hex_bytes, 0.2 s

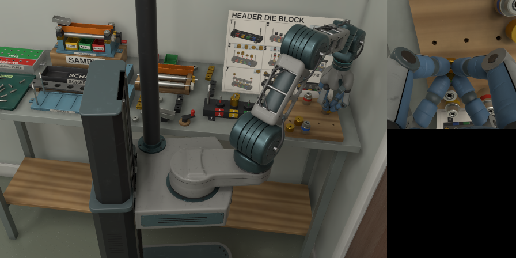R 495 884 1165, 0 100 0, -56 0 83, 11, tips 0 -15 154, 14 0 155, 0 14 154, -16 0 154. Base. Camera 963, 2 65 76, 100 -3 0

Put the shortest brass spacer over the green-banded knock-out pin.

8A3892624800800800FFF80080D7F37E78007F38007E67F381A8007F3800800800
